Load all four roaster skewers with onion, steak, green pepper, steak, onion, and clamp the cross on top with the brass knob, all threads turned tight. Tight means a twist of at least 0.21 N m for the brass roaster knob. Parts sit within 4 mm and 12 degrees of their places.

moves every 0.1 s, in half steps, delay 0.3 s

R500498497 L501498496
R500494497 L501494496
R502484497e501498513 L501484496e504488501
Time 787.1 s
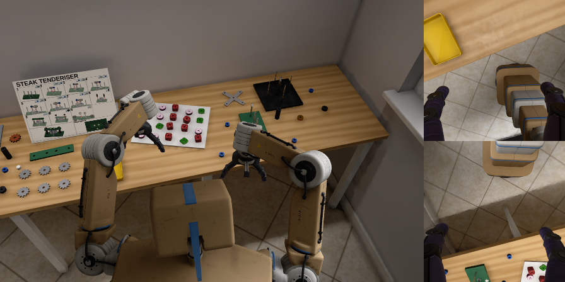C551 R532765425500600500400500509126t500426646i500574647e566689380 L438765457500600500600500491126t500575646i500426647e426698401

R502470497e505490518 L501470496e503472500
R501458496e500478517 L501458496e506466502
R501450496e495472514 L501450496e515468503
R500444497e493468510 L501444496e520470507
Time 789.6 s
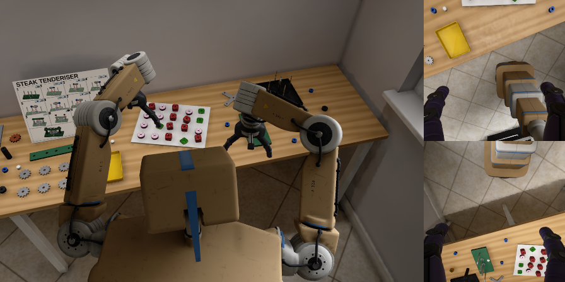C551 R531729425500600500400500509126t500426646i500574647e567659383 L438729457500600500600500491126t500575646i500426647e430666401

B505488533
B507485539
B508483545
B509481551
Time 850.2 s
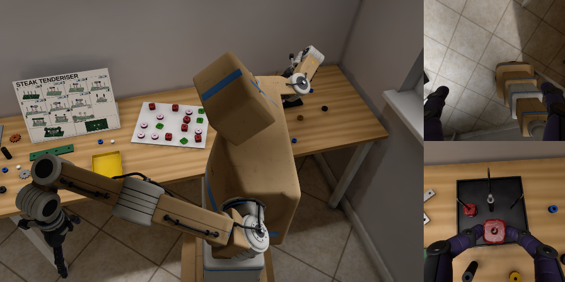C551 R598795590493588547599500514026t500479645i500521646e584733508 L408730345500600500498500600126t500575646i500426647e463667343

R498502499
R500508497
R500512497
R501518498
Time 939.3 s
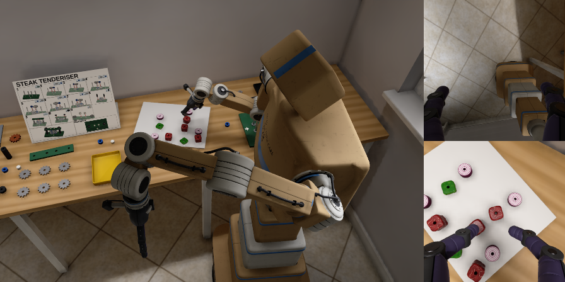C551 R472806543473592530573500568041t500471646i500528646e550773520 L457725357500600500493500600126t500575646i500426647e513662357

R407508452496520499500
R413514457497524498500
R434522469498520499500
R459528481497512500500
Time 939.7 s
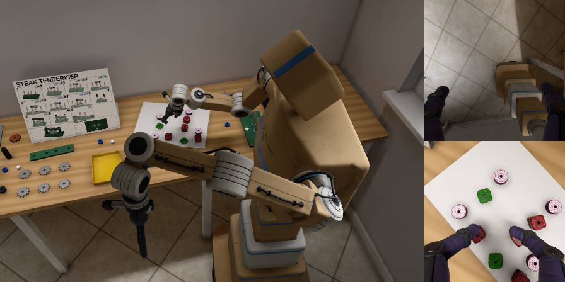C551 R451808531477593528577500563041t500471646i500529646e528766518 L457725357500600500493500600126t500575646i500426647e513662357

R481520492499506502500
hold
hold
hold
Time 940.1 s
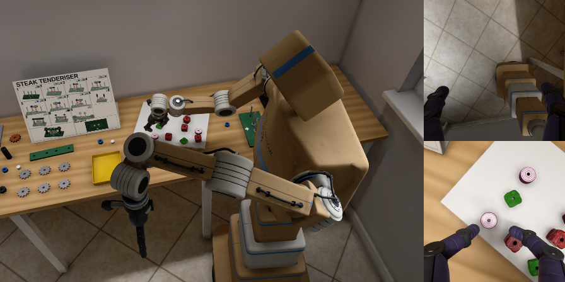C551 R438813525482594529585499553041t500471646i500529646e517760513 L457725357500600500493500600126t500575646i500426647e513662357

hold
hold
hold
R503494502
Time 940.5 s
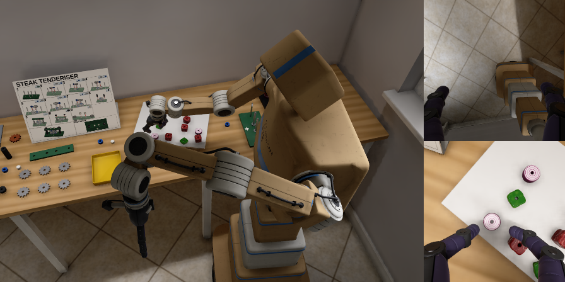C551 R438814525482594529585500553041t500471646i500529646e516760512 L457725357500600500493500600126t500575646i500426647e513662357

hold
R504496501
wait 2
R499506502
R495518504
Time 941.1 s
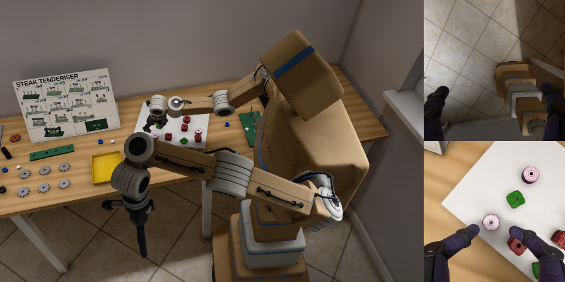C551 R438814525482594529585500553041t500471646i500529646e517760513 L457725357500600500493500600126t500575646i500426647e513662357

R493524503
R496530502
R499536502
R500540500
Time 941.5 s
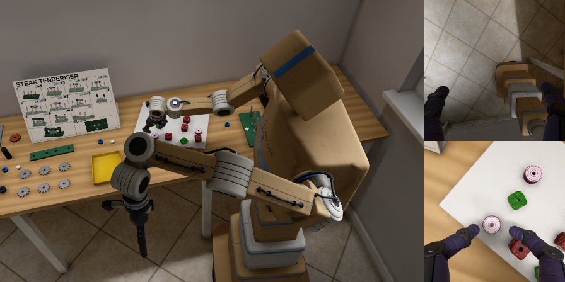C551 R437817526482594530585500552041t500471646i500529646e516759512 L457725357500600500493500600126t500575646i500426647e513662357

R501532498
R504522498
R503510500
hold
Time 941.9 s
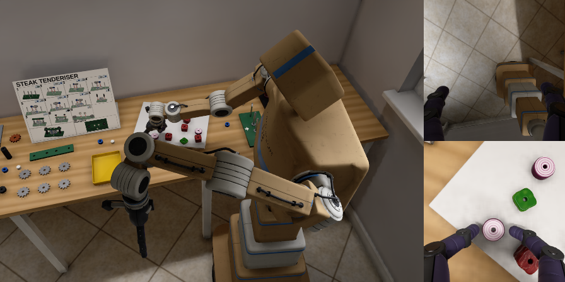C551 R436826526482594529585499552041t500471646i500529646e513757509 L457725357500600500493500600126t500575646i500426647e513662357

hold
R506496499t500504500i500496500
hold
Rt500504500i500496500
Rt500504500i500496500
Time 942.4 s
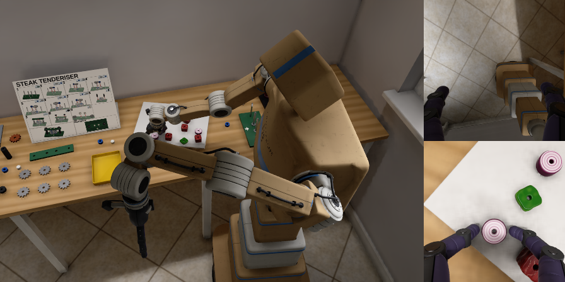C551 R435828526482594529585500553041t500471646i500528646e513757509 L457725357500600500493500600126t500575646i500426647e513662357

R503496500t500502500i500499500
Rt500503499i500495499
Rt500506498i500490497
Rt500509497i500485495
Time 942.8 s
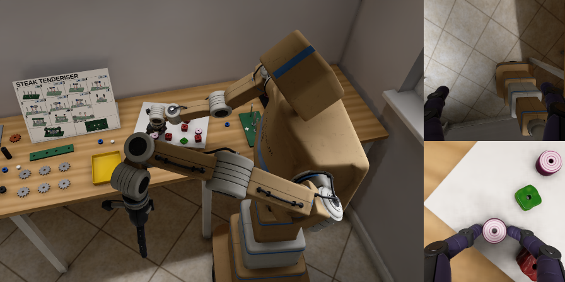C551 R436828526482594529585500553033t500475646i500525646e513757509 L457725357500600500493500600126t500575646i500426647e513662357

Ri500486496
Rt500508498i500489497
Rt500505499i500494499
Rt500504499i500495499
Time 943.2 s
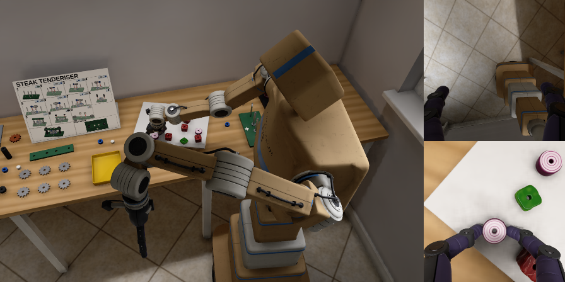C551 R436828526482594529585500553030t500476645i500523646e513757509 L457725357500600500493500600126t500575646i500426647e513662357

hold
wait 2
R503472500
R504446501
R508422503i500493498
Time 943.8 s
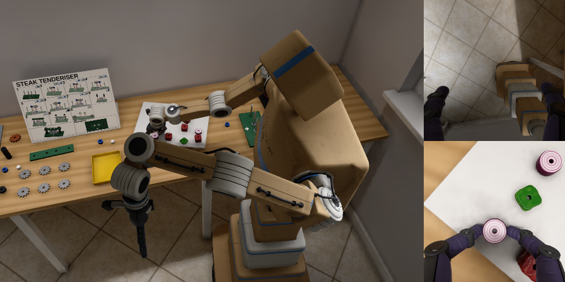C551 R436828526482594529585500553031t500476646i500524646e513757509 L457725357500600500493500600126t500575646i500426647e513662357

R511406508t500505499i500491498
R529406528500498500500t500506498i500490497
R549422549t500507498i500489497
R565438565500496497500t500508498i500487497
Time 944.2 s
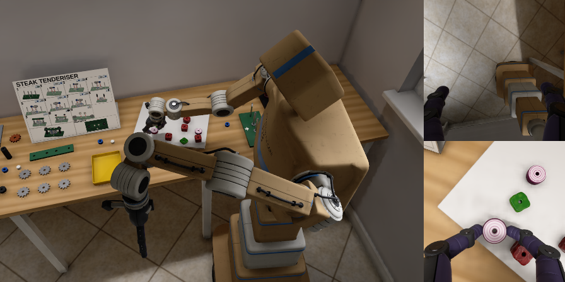C551 R436813527481594529585500553031t500476646i500524646e516759513 L457725357500600500493500600126t500575646i500426647e513662357

R575454574500496497500t500509498i500486496
R581466576
R586474572t500510497e553524518
R590482570501504498500i500486496e555522509
